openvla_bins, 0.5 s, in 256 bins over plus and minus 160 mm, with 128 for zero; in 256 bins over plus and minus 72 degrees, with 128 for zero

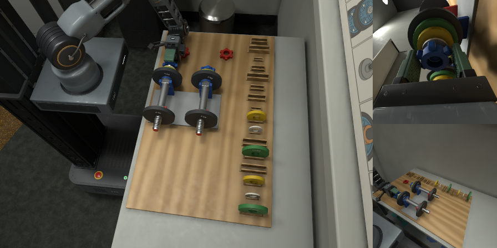R -63 -234 1153, -15 88 -44, 7 46 89, 57. Base. Camera 1006, -7 -46 -89

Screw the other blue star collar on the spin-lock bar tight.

128 128 128 128 128 128 182 128 128 128
